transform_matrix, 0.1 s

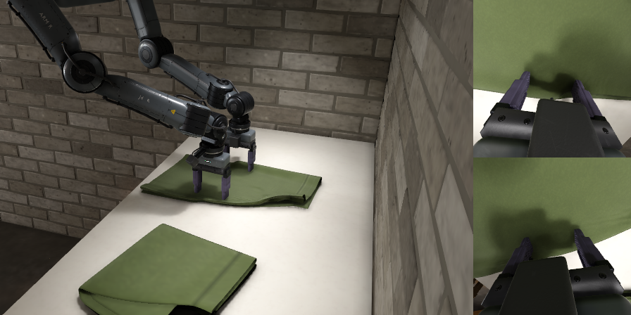R 475 -38 23, 0 0 -100, 100 -1 0, 79. L 478 161 24, 0 0 -100, -100 2 0, 78. Base. Camera 951 -1037 658, -34 84 -43, 92 38 3
right matrix: 0.014 1.000 -0.003 0.475 1.000 -0.014 -0.004 -0.038 -0.004 -0.003 -1.000 0.023; gripper: 0.079
left matrix: -0.016 -1.000 0.000 0.478 -1.000 0.016 0.000 0.161 0.000 0.000 -1.000 0.024; gripper: 0.078
base: 0.000 0.000 0.000

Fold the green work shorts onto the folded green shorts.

right matrix: 0.014 1.000 -0.002 0.475 1.000 -0.014 -0.004 -0.038 -0.004 -0.002 -1.000 0.017
left matrix: -0.016 -1.000 0.001 0.479 -1.000 0.016 0.000 0.161 0.000 -0.001 -1.000 0.018
